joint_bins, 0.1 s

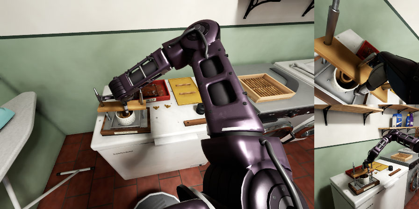R joints 115 29 -130 110 63 -67 115, 534 -115 154, 2 3 -100, 90 -43 0, 76, tips 12 -5 104, 17 84 106, 3 84 106, -11 84 102, -23 81 89. Torso joints 700. Base. Head -30 46. Camera 121 -42 571, 59 -35 -73, -50 -86 0

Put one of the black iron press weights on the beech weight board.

134 129 132 128 137 125 123 243 128 127 129 128 129 128 128 129 128 128 130 128 128 128 128 128 128 128 128 128 128
